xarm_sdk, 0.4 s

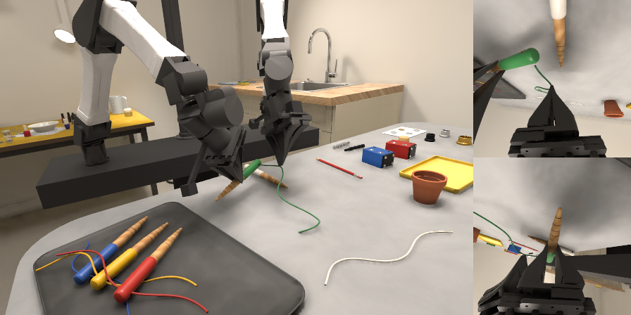R 384 -4 54, -20 64 -74, -87 -47 -18, 15. L 399 104 79, 51 -11 -85, -8 98 -18, 0. Camera 899 -231 312, -86 38 -34, 43 90 -6
right.set_servo_cartesian([383.6, -3.8, 53.8, -166.6, 40.5, -53.0])
right.set_gripper_position(165)
left.set_servo_cartesian([399.4, 103.8, 78.8, -168.2, 29.2, -169.3])
left.set_gripper_position(0)

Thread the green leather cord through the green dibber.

right.set_servo_cartesian([386.6, -2.0, 53.9, -166.7, 40.5, -52.9])
right.set_gripper_position(50)
left.set_servo_cartesian([399.4, 103.7, 78.8, -168.2, 29.2, -169.3])
